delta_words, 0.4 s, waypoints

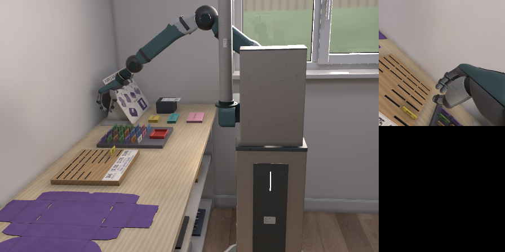R -379 465 1716, -11 99 1, -99 -11 12, 14, tips 15 32 125, 24 61 125, 7 61 125. Base. Camera 698, -1 31 95, 100 4 0

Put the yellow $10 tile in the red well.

R down 97 tipaway 0 open 1t500500500i500501500m500500500 B500500500
